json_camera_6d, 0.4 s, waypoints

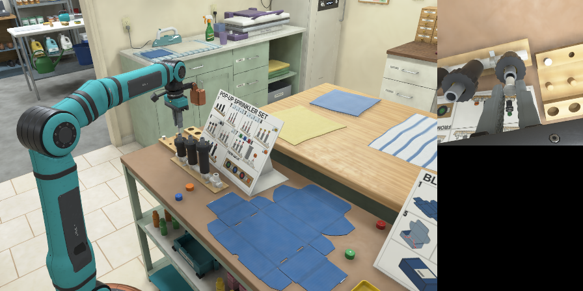R -165 -89 1411, 5 87 49, -61 -36 70, 16. Base. Camera 793, -4 -87 -49
{"arm": {"position": [-0.165, -0.089, 1.411], "rotation": [-0.792, 0.331, -0.513, -0.609, -0.364, 0.705], "gripper": 0.016}, "base": [0.000, 0.000, 0.000]}

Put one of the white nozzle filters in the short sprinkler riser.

{"arm": {"position": [-0.164, -0.069, 1.422], "rotation": [-0.792, 0.332, -0.513, -0.609, -0.364, 0.705], "gripper": 0.010}, "base": [0.000, 0.000, 0.000]}
